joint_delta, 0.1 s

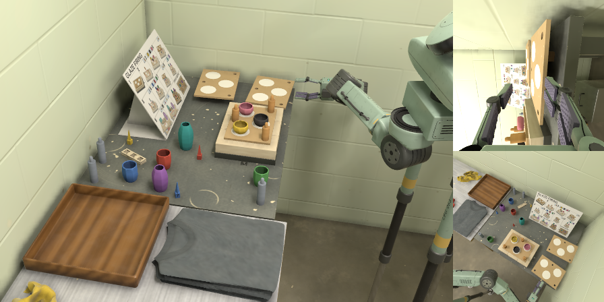R joints 69 97 128 67 141 102 -34, 390 -699 74, 94 -33 -12, -12 4 -99, 60. Torso joints 618. Base. Camera 891 1222 1158, -8 -80 -59, -100 8 3

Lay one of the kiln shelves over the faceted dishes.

R500473513470513475492468
